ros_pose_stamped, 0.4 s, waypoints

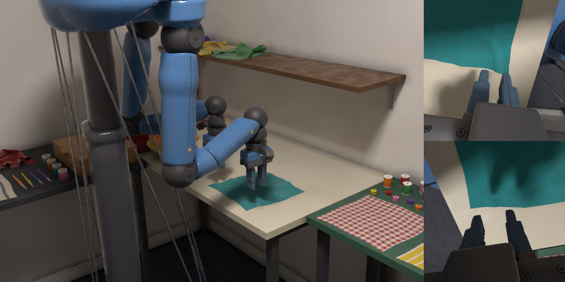R 328 -121 81, 0 0 -100, 98 20 0, 32. L 275 78 81, 0 0 -100, -99 -15 0, 17. Base. Camera -301 -1428 766, 32 88 -34, 93 -36 -5
right_pose: {position: {x: 0.3282, y: -0.1206, z: 0.0812}, orientation: {x: -0.631, y: -0.775, z: 0.001, w: 0.000}}
right_gripper: {position: 0.0320}
left_pose: {position: {x: 0.2748, y: 0.0777, z: 0.0809}, orientation: {x: -0.759, y: 0.651, z: 0.001, w: 0.002}}
left_gripper: {position: 0.0171}
base: {forward: 0.0000, left: 0.0000, turn_left: 0.000}

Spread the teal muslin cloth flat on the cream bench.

right_pose: {position: {x: 0.4667, y: -0.0986, z: 0.0672}, orientation: {x: -0.631, y: -0.775, z: -0.013, w: -0.009}}
right_gripper: {position: 0.0260}
left_pose: {position: {x: 0.4236, y: 0.1048, z: 0.0655}, orientation: {x: -0.770, y: 0.638, z: -0.007, w: 0.010}}
left_gripper: {position: 0.0260}
base: {forward: 0.0000, left: 0.0001, turn_left: 0.000}
